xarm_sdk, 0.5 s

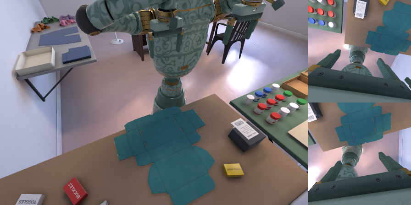R 330 -242 445, 0 0 -100, 0 -100 0, 110. L 408 51 475, 0 0 -100, 0 -100 0, 110. Base. Camera 825 -499 723, -64 26 -72, 39 92 -2
right.set_servo_cartesian([330.1, -242.4, 444.6, 179.9, 0.2, 0.0])
right.set_gripper_position(850)
left.set_servo_cartesian([408.1, 50.9, 474.5, 179.7, 0.0, 0.0])
left.set_gripper_position(850)
base.move(0.0, 0.0, 0.0)

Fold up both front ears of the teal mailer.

right.set_servo_cartesian([330.7, -244.4, 444.2, 180.0, 0.2, 0.0])
left.set_servo_cartesian([408.5, 49.0, 474.7, 179.9, 0.0, 0.0])
base.move(5.1, -114.7, 0.0)
